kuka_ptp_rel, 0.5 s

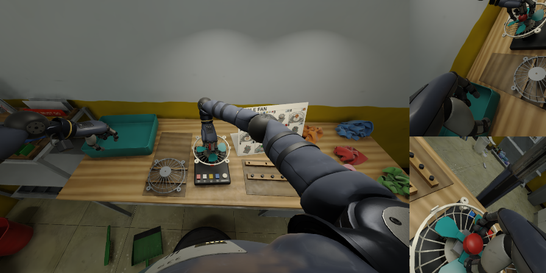R joints 69 10 -85 39 94 -106 -151, 543 -142 147, 1 2 -100, -100 -2 -1, 52, tips 15 13 124, 24 80 125, 6 80 125, -10 40 66, -21 39 59. L joints 70 71 -74 106 88 -52 -17, 531 298 304, 6 6 -100, -68 74 0, 26, tips 15 -19 124, 15 -76 125, 6 -44 74, -10 -40 66, -21 -39 60. Torso joints 845. Camera 125 -15 751, 62 -13 -77, -21 -98 0

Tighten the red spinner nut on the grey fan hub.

R: PTP_REL {A1 -1.10, A2 1.87, A3 3.11, A4 0.40, A5 1.95, A6 2.00, A7 7.93}
R: GRIP(29.8)
R: SET_thumb({thumb_x 0.5, thumb_y 16.5, thumb_z -2.3})
R: SET_index({index_x -0.3, index_y -9.2, index_z -1.2})
R: SET_middle({middle_x 0.0, middle_y -8.5, middle_z -1.2})
R: SET_ring({ring_x 0.0, ring_y -0.1, ring_z -1.3})
L: PTP_REL {A1 0.03, A2 -0.09, A3 -0.01, A4 -0.02, A5 -0.07, A6 -0.05, A7 0.08}
L: GRIP(26.2)
